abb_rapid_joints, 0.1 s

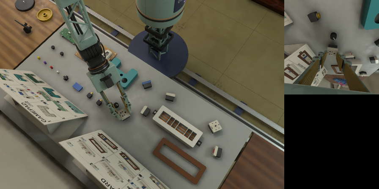R joints 86 57 124 115 39 -2, 267 -680 58, 58 -22 -78, 34 94 -1, 44. Torso joints 228. Base. Camera 591 -897 1124, -26 29 -92, 79 61 -3
MoveAbsJ [86.3,57.0,123.8,115.1,38.9,-2.2], vmax, fine, tool0;
g_MoveTo 43.6;
Set_torso [228.2];
Set_base [0.0,0.0,0.0];

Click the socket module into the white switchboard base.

MoveAbsJ [86.6,55.6,122.4,106.6,38.9,-2.6], vmax, fine, tool0;
g_MoveTo 35.5;
